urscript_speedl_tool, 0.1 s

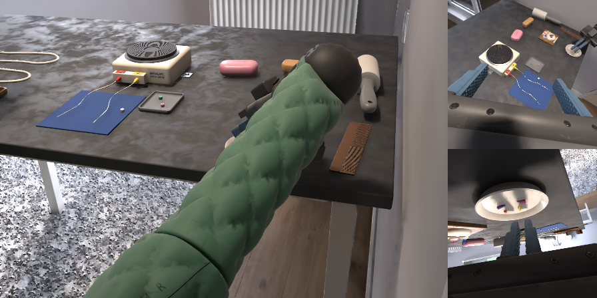R 18 405 749, -54 66 53, -69 2 -72, 10. L -373 174 973, 81 56 17, 15 8 -99, 110. Camera 444, -2 51 86, 100 4 0

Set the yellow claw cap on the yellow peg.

speedl(in_tool([0.006, 0.000, 0.007, 0.00, 0.00, 0.00]), a=5) # right
rq_move(232) # right
speedl(in_tool([0.000, 0.000, 0.000, 0.00, 0.00, 0.00]), a=5) # left
rq_move(0) # left
